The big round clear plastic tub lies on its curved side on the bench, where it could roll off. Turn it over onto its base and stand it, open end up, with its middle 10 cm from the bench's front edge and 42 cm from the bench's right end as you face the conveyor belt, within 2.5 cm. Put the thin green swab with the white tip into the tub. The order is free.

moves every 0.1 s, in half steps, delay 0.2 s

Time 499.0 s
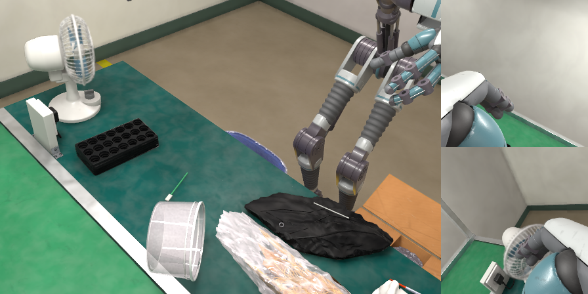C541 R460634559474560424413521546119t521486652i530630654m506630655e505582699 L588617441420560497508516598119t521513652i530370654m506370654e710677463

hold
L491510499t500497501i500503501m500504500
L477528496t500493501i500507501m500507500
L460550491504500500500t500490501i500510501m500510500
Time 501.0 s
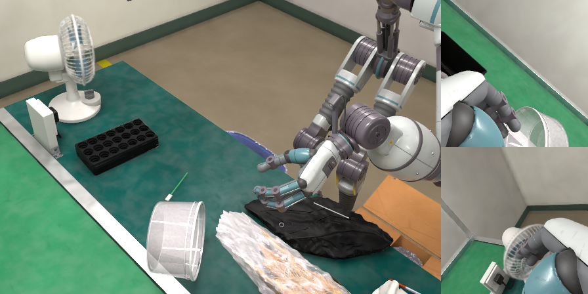C541 R460634559474560424413521546119t521486652i530630654m506630655e505582699 L535685431414546520511479597041t522473652i530413654m506410654e679713483

L442570500i500498500m500499500
L454554502
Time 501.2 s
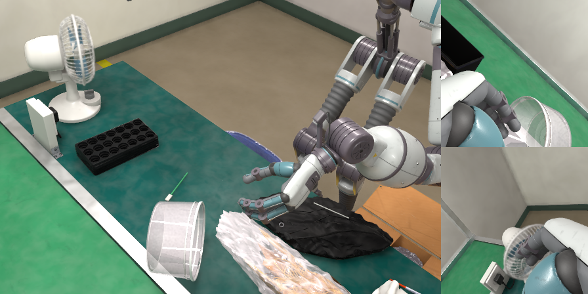C541 R460634559474560424414521546119t521486652i530630654m506630655e505581699 L527694431413544523512475596045t521475653i530410655m506410654e674715486

L467538504
L480522503
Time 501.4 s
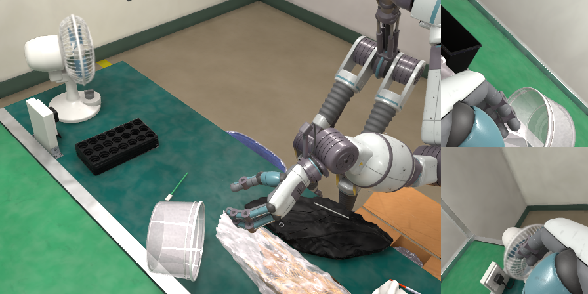C541 R460634558474560424413521546119t521486652i530630654m506630655e505581699 L521701431413544523512474596046t521475653i530409655m506409655e669717488

hold
hold
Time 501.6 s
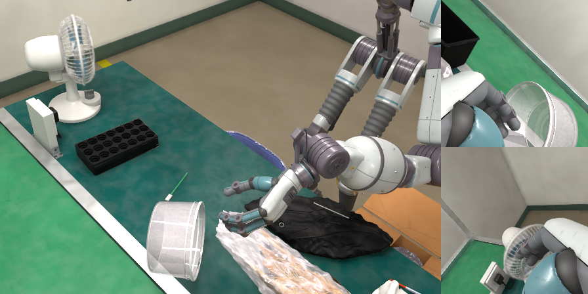C541 R460634559474560424413521546119t521486652i530630654m506630655e505581699 L518705432413544522512474596046t521475653i530409655m506409654e667719490

hold
hold
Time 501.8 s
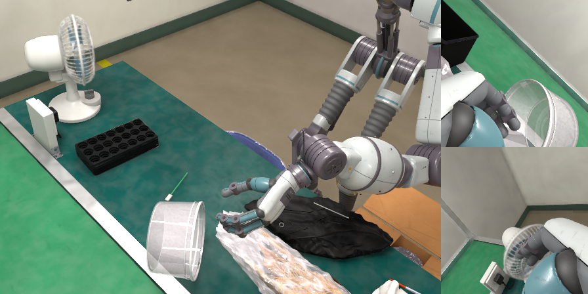C541 R460634559474560424413521546119t521486652i530630654m506630655e505582699 L518705432413544522511474596046t521475653i530409655m506409654e666719491

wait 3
L480506503
L457512505t500498500i500502500m500501500
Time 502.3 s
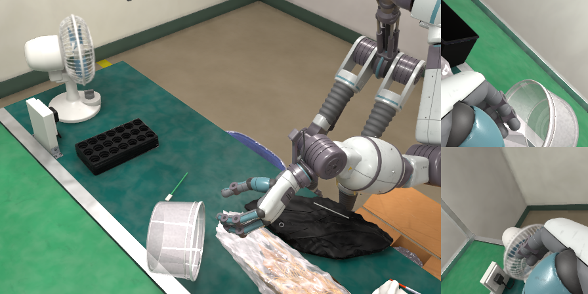C541 R460634559474560424413521546119t521486652i530630654m506630655e505582699 L518705432413544522511474596046t521475653i530409655m506409654e666719491

L441516509502500499500i500501500m499500500
L438516510t500495500i500503500m500501500
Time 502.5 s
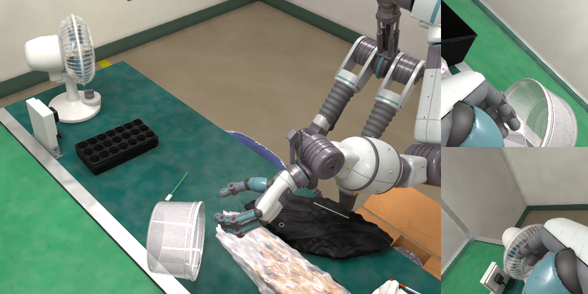C541 R460634559474560424413521546119t521486652i530630654m506630655e505582699 L515706432413544522511474596046t521475653i530409655m506409654e664719491

L445516512t500499500i500501500m500501500
L456514508t500496500i500504500m500505500e465496504
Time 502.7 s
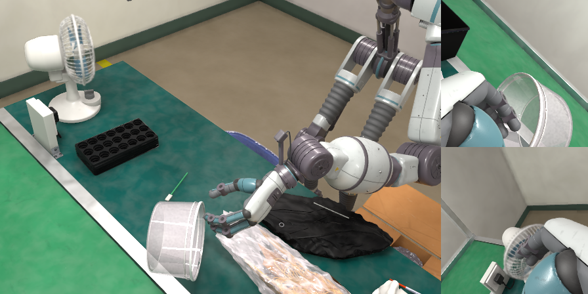C541 R460634558474560424413521546119t521486652i530630654m506630655e505581699 L509708433413544522511474596043t521474653i530410655m506409654e659719492

L464512507t500496500i500505500m500508500
L470510505m500510500
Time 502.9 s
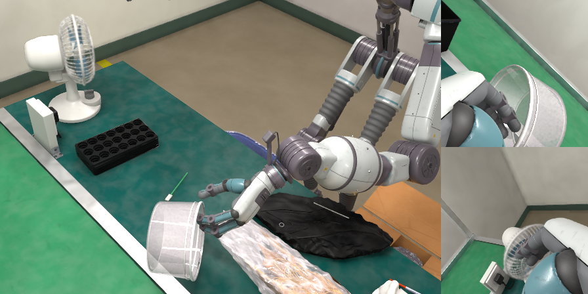C541 R460634558474560424413521546119t521486652i530630654m506630655e505581699 L503709434413544523512473596040t522472653i530411655m506410654e653719493

L481506505t500496500i500505500m500505500
Lt500496500i500505500m500503500
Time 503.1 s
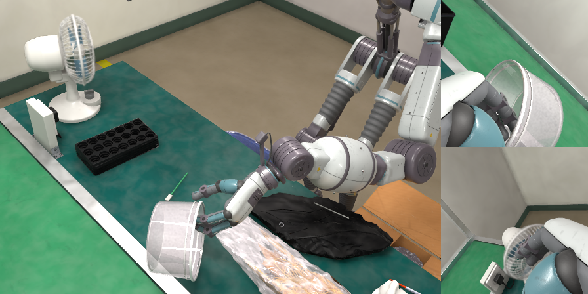C541 R460634559474560424413521546119t521486652i530630654m506630655e505582699 L499711435413544523511474596033t522469653i530415655m506416654e650718493

Lt500496500m500501500
Li500501500m500502500
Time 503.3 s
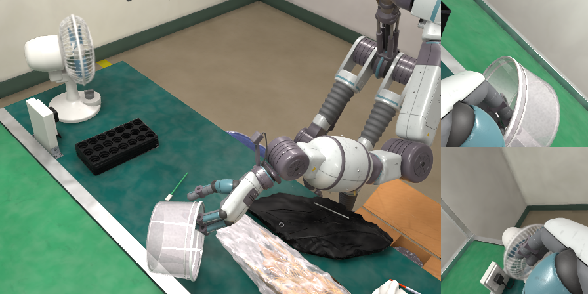C541 R460634559474560424413521546119t521486652i530630654m506630655e505582699 L498711435413544522511474596028t522467653i530417655m506419654e648718494

Lt500499500i500501500m500501500
Lt500497500i500504500m500504500
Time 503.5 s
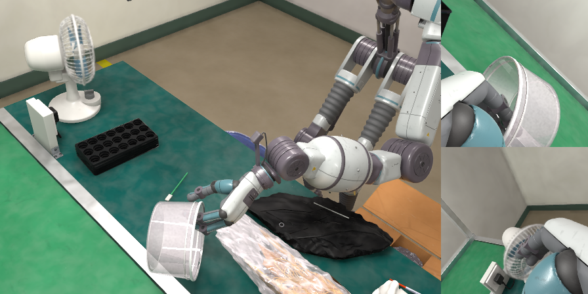C541 R460634559474560424413521546119t521486652i530630654m506630655e505582699 L498711436413544522511474596024t522465653i530420655m506420654e648718494

Lt499495500i500505500m500505500
Lt499495500i500505500m500505500
Lt500495500i500505500m500505500
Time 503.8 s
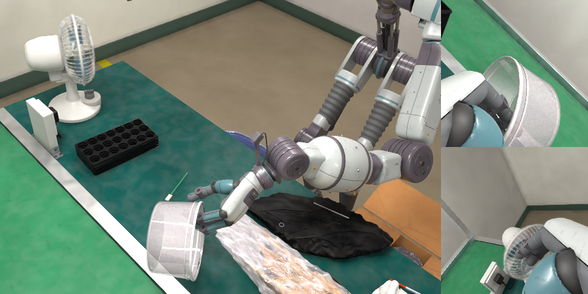C541 R460634559474560424413521546119t521486652i530630654m506630655e505582699 L498711435413544522511474596022t522464653i530421655m506422654e648718494

Lt500495500i500505500m500505500
Lt500495500i500505500m500505500
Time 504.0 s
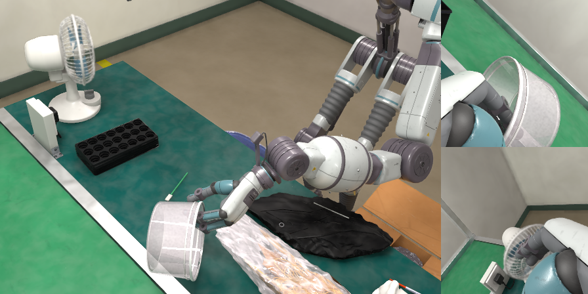C541 R460634559474560424413521546119t521486652i530630654m506630655e505582699 L498711435413544522511474596015t521460653i530425655m506425654e648718494

Lt500495500i500506500m500505500
Lt500495500i500506500m500505500
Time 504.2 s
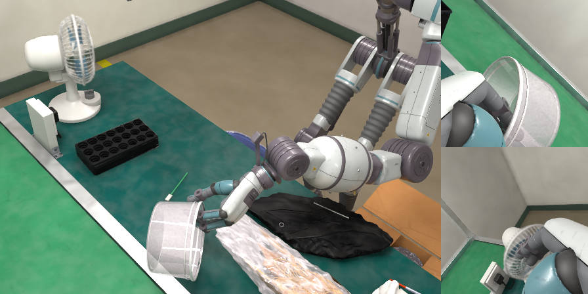C541 R460634559474560424413521546119t521486652i530630654m506630655e505582699 L498711435413544522511474596009t521458653i530428655m506428654e648718494

L500496500t500495500i500505500m500504500
L500478500t500497499i500502499m500500499
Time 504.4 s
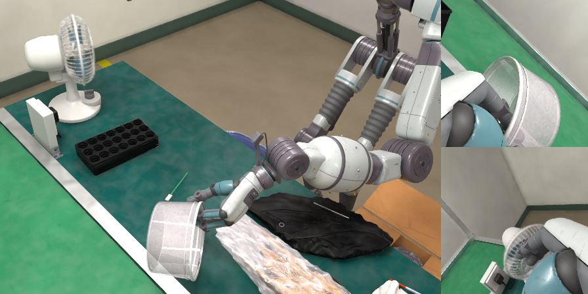C541 R460634559474560424413521546119t521486652i530630654m506630655e505582699 L498711435413544522511474596003t521455654i530431655m506431655e648718494

L500456500t501492497i500504498m500501499
L500438500t501488495i500507496m500502498
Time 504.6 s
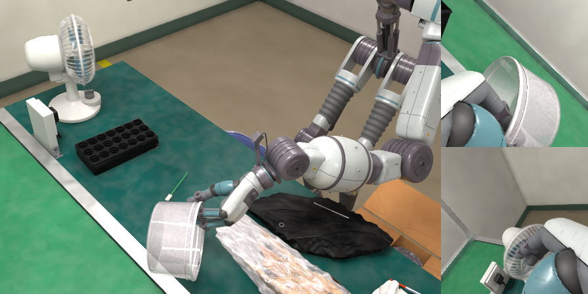C541 R460634559474560424413521546119t521486652i530630654m506630655e505582699 L498711435413544522511474596000t521454654i530433655m506433655e648718494

L500432500i500510496m500503499e490478478
L500440500i500511496m500503499
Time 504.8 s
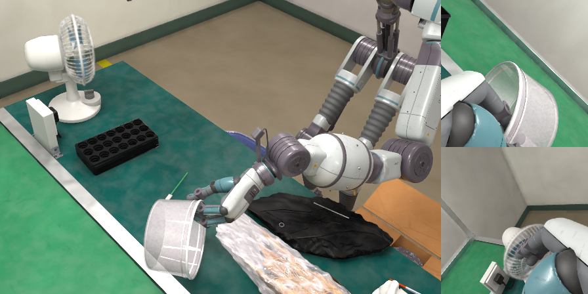C541 R460634558474560424413521546119t521486652i530630654m506630655e505582699 L498707435413544522511474596000t522453654i530431655m506433654e647717493

L500456500
L498478501
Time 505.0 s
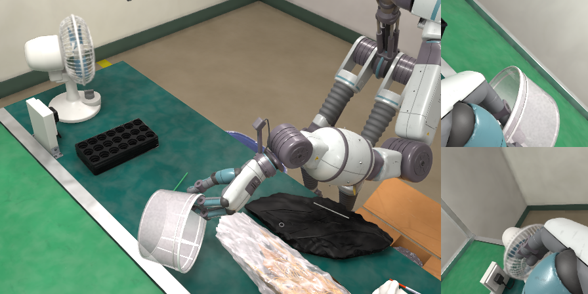C541 R460634559474560424413521546119t521486652i530630654m506630655e505582699 L498699435413544522511473596000t522451653i530432655m506434654e646715491

hold
hold
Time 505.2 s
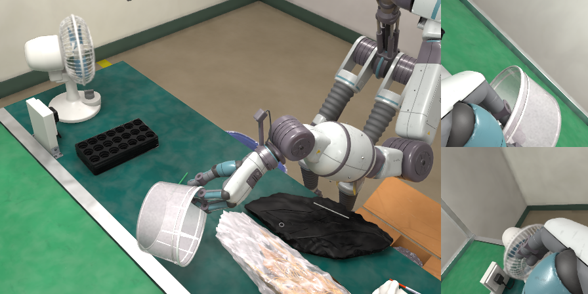C541 R460634559474560424413521546119t521486652i530630654m506630655e505582699 L498695435413544522511474596000t522452653i530432655m505434654e645714490

L502500499
L501498504
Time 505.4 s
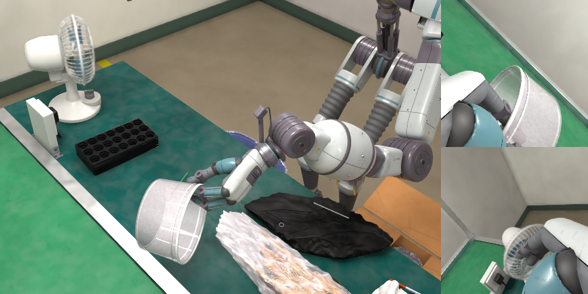C541 R460634559474560424413521546119t521486652i530630654m506630655e505582699 L498693435413544522511474596000t522452653i531432655m505434654e645713489

L501492521498502501500
L498484541494506500500
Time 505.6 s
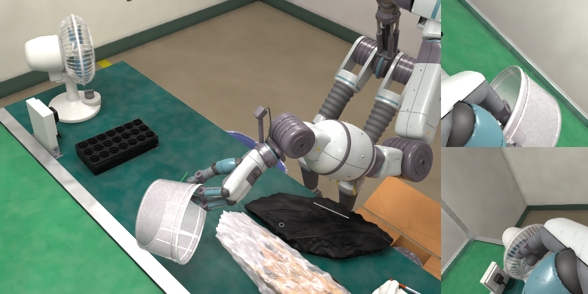C541 R460634559474560424413521546119t521486652i530630654m506630655e505582699 L498694435413544522511474596000t522452653i531432655m505434654e645713489

L500478558485512499500
L505478564478520499500
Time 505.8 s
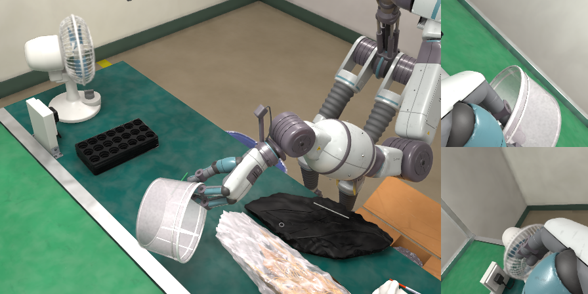C541 R460634558474560424413521546119t521486652i530630654m506630655e505582699 L498693437413544523512474596000t522452653i531432655m505434654e645714490

L508482563474526499500e536496482
L509486559473528497500e538490475
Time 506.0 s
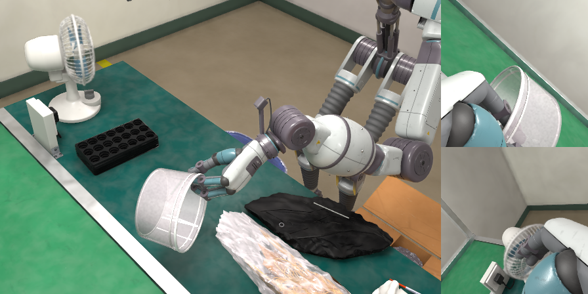C541 R460634558474560424413521546119t521486652i530630654m506630655e505582699 L498691443414545524515479596000t522452653i531432655m505434654e646714490

L507490553473528497500e536486476
L507492553472528500500m501504498e534486477
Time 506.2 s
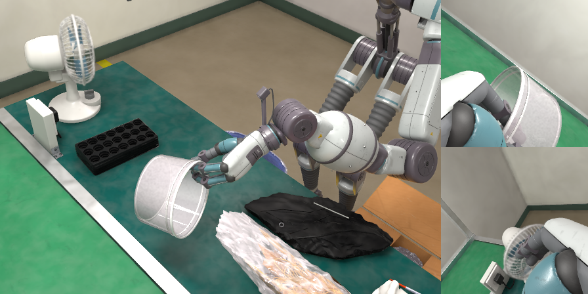C541 R460634559474560424413521546119t521486652i530630654m506630655e505582699 L499689450417548527524488596000t522452653i531432655m505434654e649714489

L507492553472528500500
L506492551471528498500
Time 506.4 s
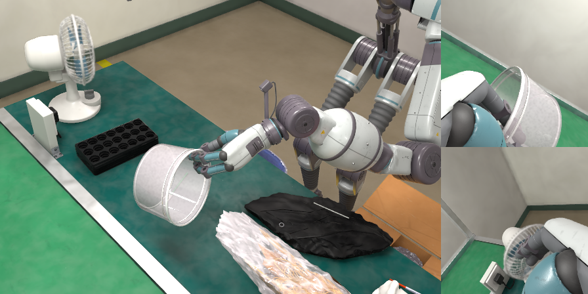C541 R460634559474560424413521546119t521486652i530630654m506630655e505582699 L500688456420552530533497594000t522452653i531432655m505434654e653713487

L504490550473528497500
L504492550473528497500
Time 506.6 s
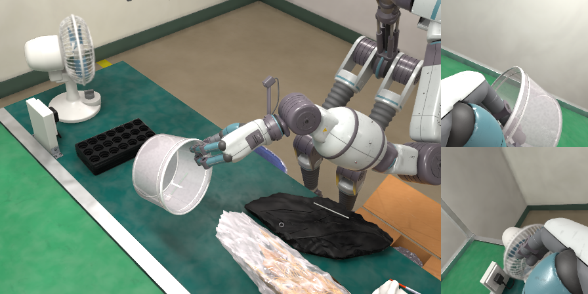C541 R460634559474560424413521546119t521486652i530630654m506630655e505582699 L501688462423556532542507590000t522452653i531432655m506434654e656712484

L504496550474528499500
L503496548472528500500
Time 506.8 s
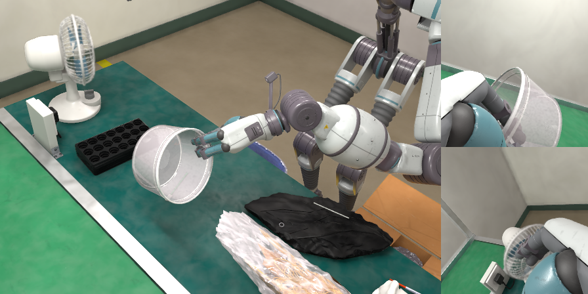C541 R460634559474560424413521546119t521486652i530630654m506630655e505582699 L501687467427560533551515585000t522452653i531432655m506434654e659709482

L503496548471528498500
L503496548473528497500
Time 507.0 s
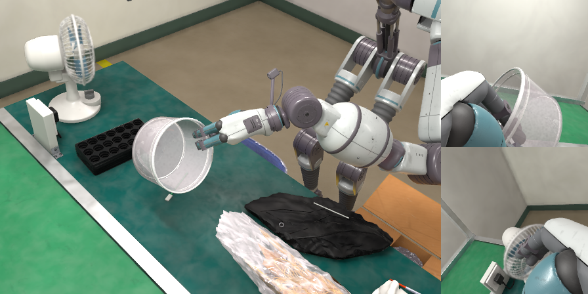C541 R460634559474560424413521546119t521486652i530630654m506630655e505582699 L502687473431564534559523577000t522452653i531432655m506434654e660707479

L500496547473528497500
L498496546473526497500e503460469
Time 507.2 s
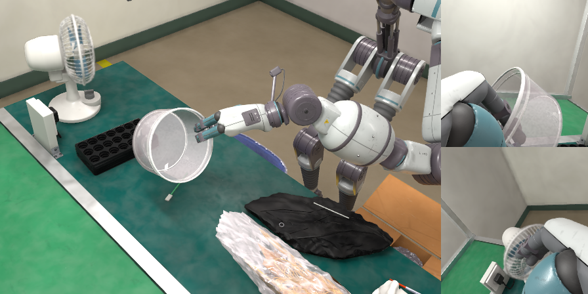C541 R460634559474560424413521546119t521486652i530630654m506630655e505582699 L503687478435568534567530568000t522452653i531433655m506434654e662704476

L498498546474526499500
L498498546474528499500
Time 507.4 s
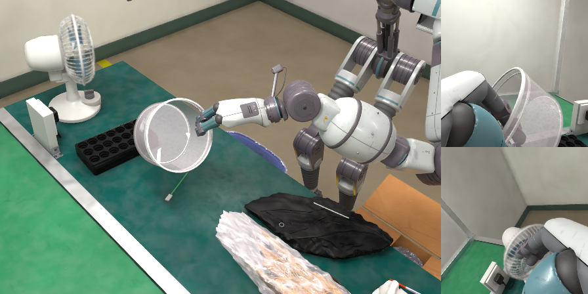C541 R460634559474560424413521546119t521486652i530630654m506630655e505582699 L503686483439572533574536558000t522452653i531433655m506434654e662701473

L496500546473528497500
L494498547471528498500
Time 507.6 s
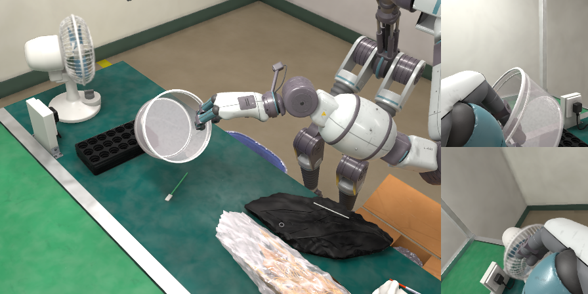C541 R460634559474560424413521546119t521486652i530630654m506630655e505581699 L503686488442576531579541547000t522452653i531433655m506434654e662697470

L494500547473528497500
L494498547473528497500
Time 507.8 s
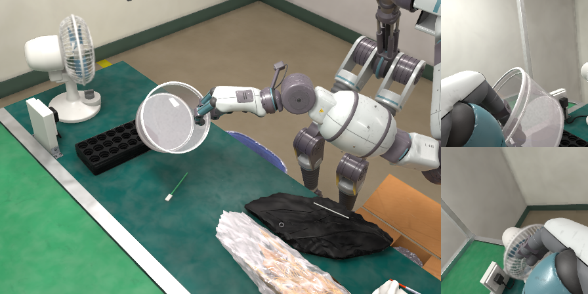C541 R460634559474560424413521546119t521486652i530630654m506630655e505581699 L503687493446579529583544534000t522452653i531433655m506434654e661693468

L492496548473526497500
L491496546474526499500
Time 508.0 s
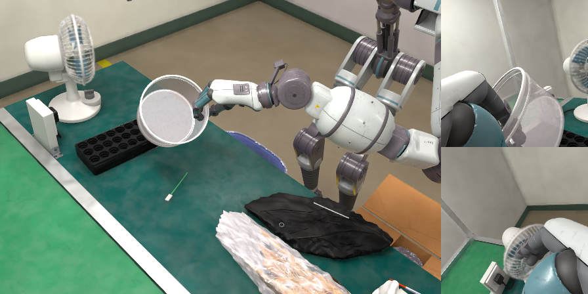C541 R460634559474560424413521546119t521486652i530630654m506630655e505581699 L502687498450583525586546521000t522452653i531433655m506434654e659689466

L490498547474528499500
L490498547473528497500
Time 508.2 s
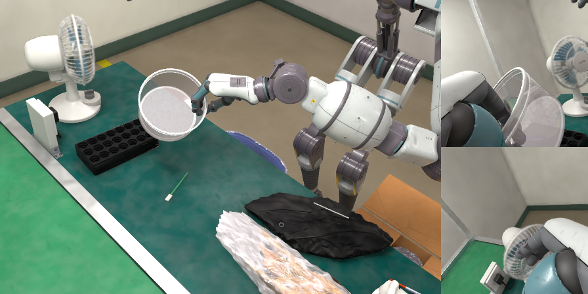C541 R460634559474560424413521546119t521486652i530630654m506630655e505581699 L502687503453586521588547507000t522452653i531433655m506434654e657685464

L488498549473526497500
L488500549473526497500
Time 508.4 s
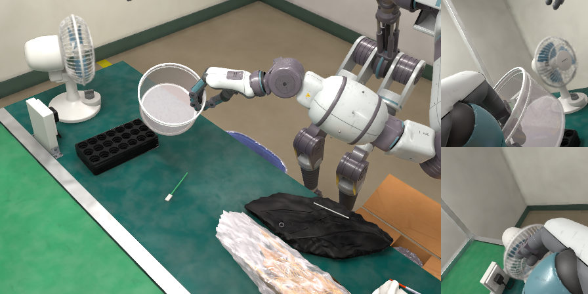C541 R460634559474560424413521546119t521486652i530630654m506630655e505581699 L501687508455588517588547494000t522452653i531433655m506434654e654682463

L486502550473528497500
L486504548471528498500
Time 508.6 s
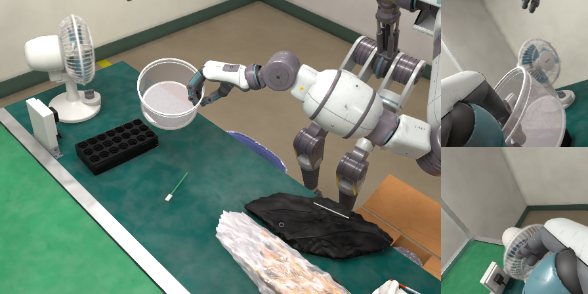C541 R460634559474560424414521546119t521486652i530630654m506630655e505581699 L500687512457590512588544480000t522452653i531433655m506434654e649678462

L486508548471526498500
L486514548473526497500e454466502
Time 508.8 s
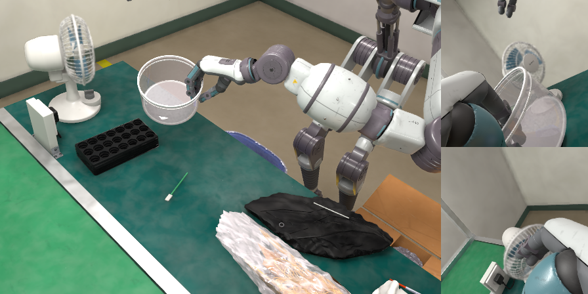C541 R460634559474560424414521546119t521486652i530630654m506630655e505581699 L499687518459591507585541467000t522452653i531433655m506434654e645674461

L486522548473526497500e455470504
L485534546476526498500e457480510
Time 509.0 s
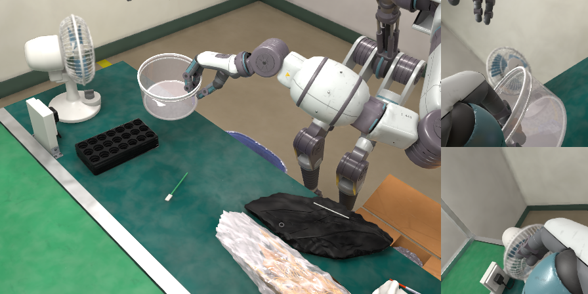C541 R460634559474560424414521546119t521486652i530630654m506630655e505581699 L497688522460592501582536455000t522452653i531433655m506434654e640671461

L486556543480520499500e465504515
L490572536487512499500t501490497i499508497m500506497e477522519
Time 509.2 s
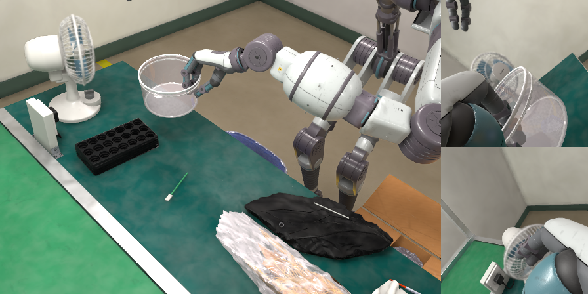C541 R460634559474560424414521546119t521486652i530630654m506630655e505581699 L496691527461592496577530444000t522452653i531433655m506433654e635667462

L497572527e491534516
L499558515
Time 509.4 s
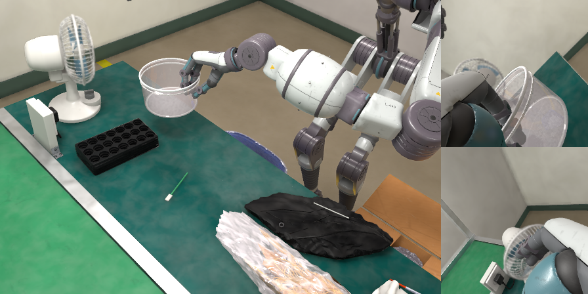C541 R460634559474560424413521546119t521486652i530630654m506630655e505581699 L494696532461592491572525435000t522452653i531433655m506433654e631667463

L502554510
L502546506
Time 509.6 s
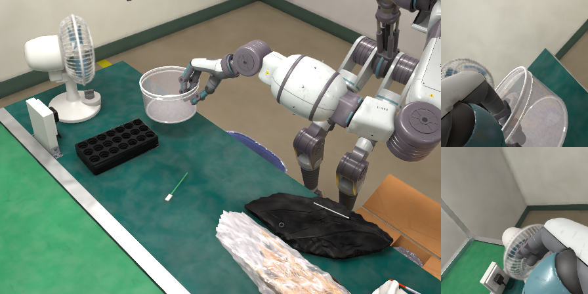C541 R460634559474560424413521546119t521486652i530630654m506630655e505582699 L493704535461592490571522433000t522452653i530433654m506433654e629670465

L503544501
L504538499
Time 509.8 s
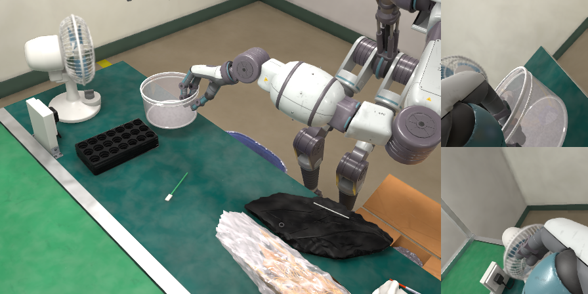C541 R460634559474560424413521546119t521486652i530630654m506630655e505582699 L494710536461592490571522433000t522452653i530433654m506434654e630674467

L502522499
hold
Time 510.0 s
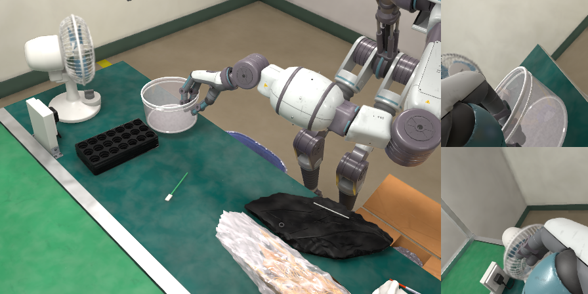C541 R460634559474560424413521546119t521486652i530630654m506630655e505582699 L494715536461592490571523433000t522452653i530434654m506434654e631677467

L500498500
hold
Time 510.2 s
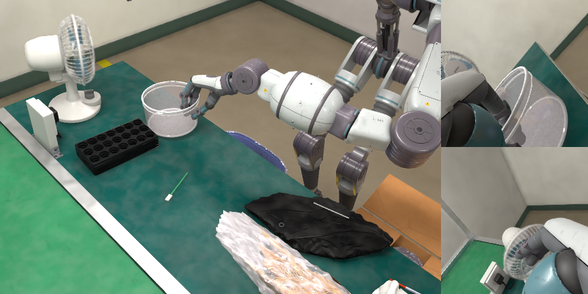C541 R460634559474560424413521546119t521486652i530630654m506630655e505582699 L494718536461592490571523433000t522452653i530434654m506433654e631678468

hold
L500504500
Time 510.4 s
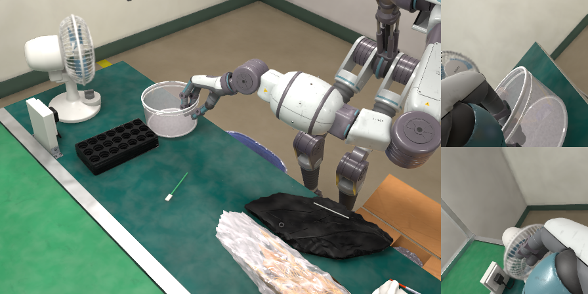C541 R460634559474560424413521546119t521486652i530630654m506630655e505582699 L494718536461592490571523433000t522452653i530434654m506434654e631678468

L500510500
L500512500
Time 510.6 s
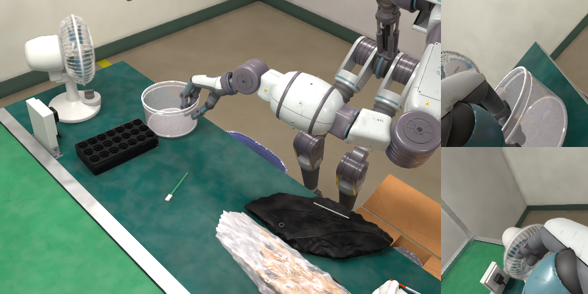C541 R460634559474560424413521546119t521486652i530630654m506630655e505582699 L494718536461592490571523433000t522452653i530434654m506434654e631678468

L500510500
L500510500
